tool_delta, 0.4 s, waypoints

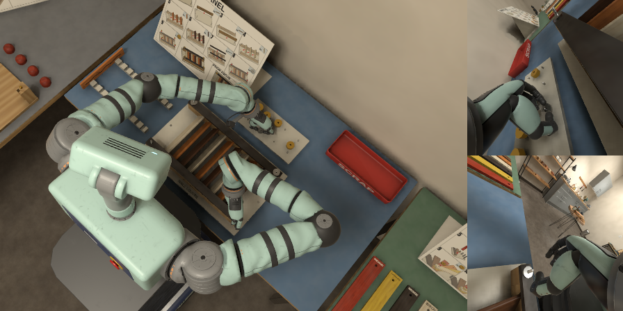R 77 1364 268, 0 100 0, 3 0 -100, 20, tips 14 17 91, 14 62 92, 5 37 62. L 170 1477 589, 0 100 0, -94 0 33, 9, tips 14 -24 90, 15 -54 91, 5 -37 58. Base. Camera 2305, 5 95 32, 100 -5 0

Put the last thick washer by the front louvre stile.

R500500500500500500500t500500500i500500500m500500500 L500501487500500500491t500494498i501508497m500500498 B500500500
